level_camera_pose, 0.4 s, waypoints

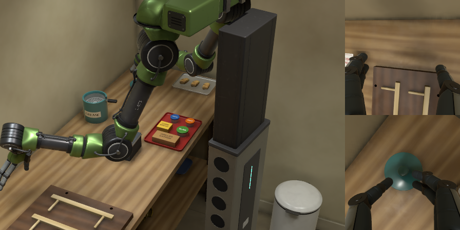R -161 1271 2288, -13 91 39, 95 0 32, 36, tips 0 -27 146, 12 26 147, -12 26 147. L -575 1193 1389, -37 93 -1, 43 18 88, 126, tips 0 75 145, 12 -74 147, -12 -74 147. Base. Camera 1355, 0 56 83, 100 0 0
R460818822487591539595500532036t500500500i500500500m500500500 L356798597463593499543518588126t500500500i500500500m500500500 B500500500

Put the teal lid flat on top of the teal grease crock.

R459825825487591539595500531036
